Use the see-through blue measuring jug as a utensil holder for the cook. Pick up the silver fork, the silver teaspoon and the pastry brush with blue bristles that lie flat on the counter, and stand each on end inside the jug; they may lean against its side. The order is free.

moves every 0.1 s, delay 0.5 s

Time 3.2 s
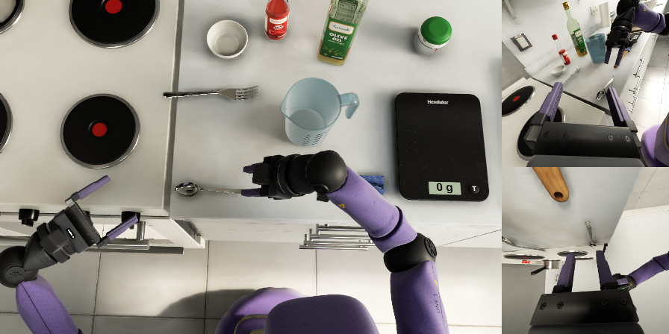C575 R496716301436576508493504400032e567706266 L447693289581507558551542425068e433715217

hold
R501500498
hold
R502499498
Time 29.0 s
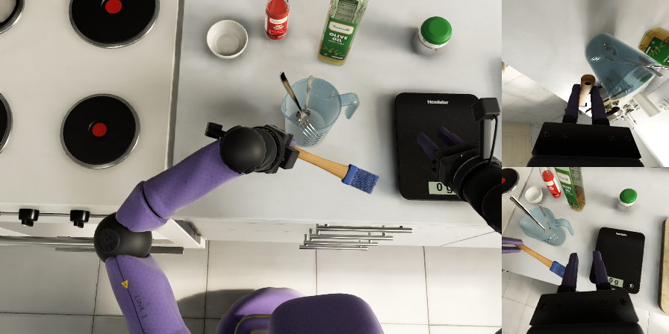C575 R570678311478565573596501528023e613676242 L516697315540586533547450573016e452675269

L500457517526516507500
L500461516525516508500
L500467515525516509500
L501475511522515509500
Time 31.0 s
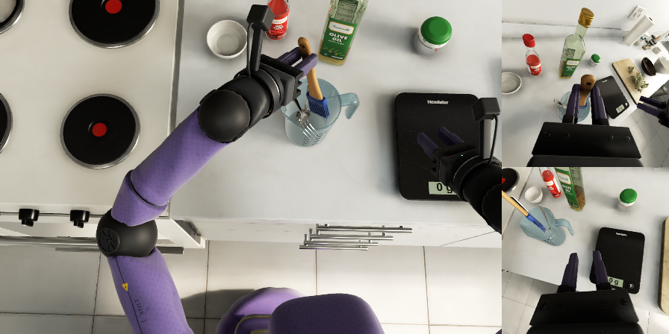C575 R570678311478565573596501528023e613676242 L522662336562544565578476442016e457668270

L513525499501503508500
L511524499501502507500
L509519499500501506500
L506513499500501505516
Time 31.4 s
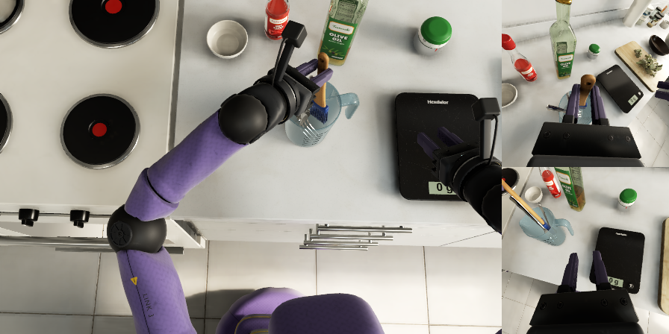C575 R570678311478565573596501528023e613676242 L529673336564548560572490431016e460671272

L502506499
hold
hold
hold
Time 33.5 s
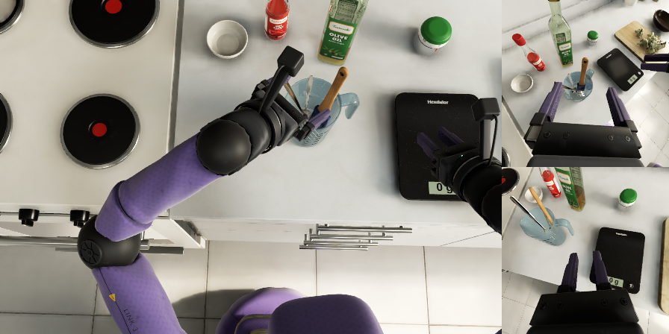C575 R569678311478565573596501528023e613676242 L520662321559556558570501428068e451664267

hold
hold
hold
hold
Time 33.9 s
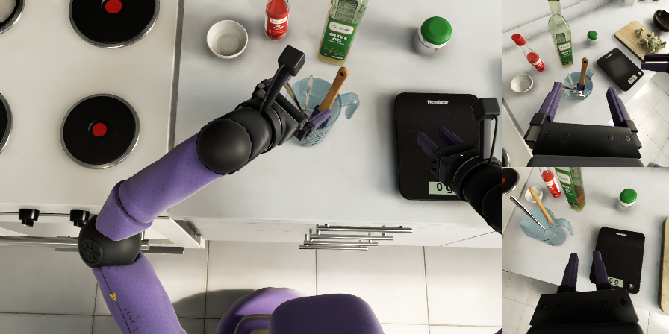C575 R570678311478565573596501528023e613676242 L520662321559556558570501428068e451664267

hold
hold
hold
hold
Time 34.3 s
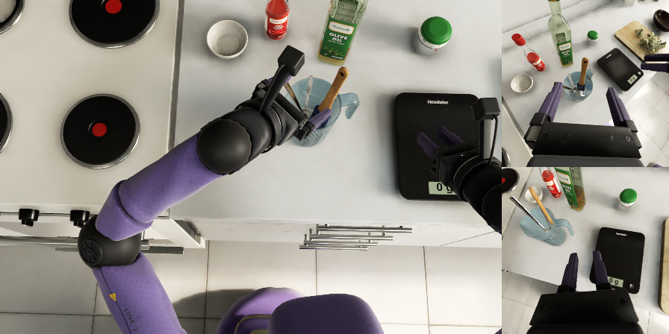C575 R570678311478565573596501528023e613676242 L520662321559556558570501428068e451664267

done
